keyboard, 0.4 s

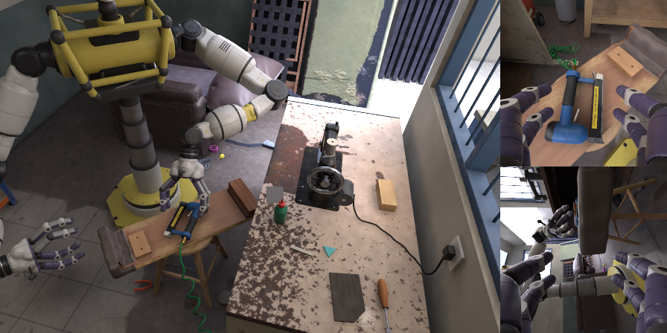R -720 1260 844, 79 14 60, -11 99 -8, 135, tips 29 -80 235, 29 81 234, -29 80 234, -29 -81 235. L -267 1228 1001, -10 80 -59, -99 0 16, 144, tips 30 85 235, 29 -85 235, -29 -85 235, -29 85 235. Camera 1797, 2 69 72, 100 -3 0

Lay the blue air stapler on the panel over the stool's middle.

L> d2 r59 w34
